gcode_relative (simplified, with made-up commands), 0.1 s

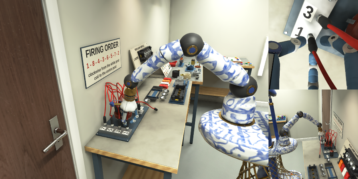R 612 106 87, 15 -5 -99, -5 -100 4, 30, tips 0 -23 146, 20 11 147, -20 11 146. Base. Camera 271 894 623, 32 -87 -37, -94 -34 -3

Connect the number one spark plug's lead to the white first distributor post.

G91 G1 X-1.2 Y7.1 Z8.8 A0.0 B0.0 C0.0 S30.0
